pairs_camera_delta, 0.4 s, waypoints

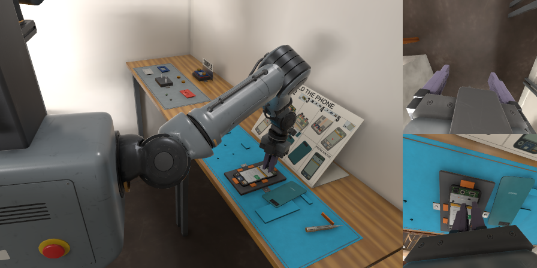R 253 124 1101, -13 86 49, 74 41 -53, 13. L -389 196 1132, -3 84 55, 98 -8 17, 94. Base. Camera 1572, 3 -84 -55

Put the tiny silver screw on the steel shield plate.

R: position x=+86 y=+40 z=-56 rotation rx=+4.6 ry=-25.7 rz=-17.0 | L: position x=+0 y=+1 z=+0 | base forward=+0 left=+0 turn_left=+0.0
